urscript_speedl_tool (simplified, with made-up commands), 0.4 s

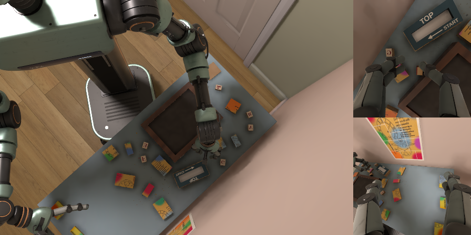R -339 1078 -184, 75 61 -26, -47 22 -85, 126, tips 0 -75 146, 12 74 147, -12 74 147. L 120 1272 67, 5 96 -26, -97 11 20, 29, tips 0 24 145, 12 -23 147, -12 -22 147. Base. Camera 1361, 0 99 17, 100 0 0

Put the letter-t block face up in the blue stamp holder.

right: speedl(in_tool([0.000, 0.000, 0.000, 0.00, 0.00, 0.00]), a=5)
right: rq_move(0)
right: set_thumb([0.000, 0.000, 0.000])
right: set_index([0.000, 0.000, 0.000])
right: set_middle([0.000, 0.000, 0.000])
left: speedl(in_tool([-0.024, 0.009, 0.011, 0.12, -0.16, -0.69]), a=5)
left: rq_move(196)
left: set_thumb([0.000, 0.000, 0.000])
left: set_index([0.000, 0.000, 0.000])
left: set_middle([0.000, 0.000, 0.000])
set_base([0.000, 0.000, 0.000])
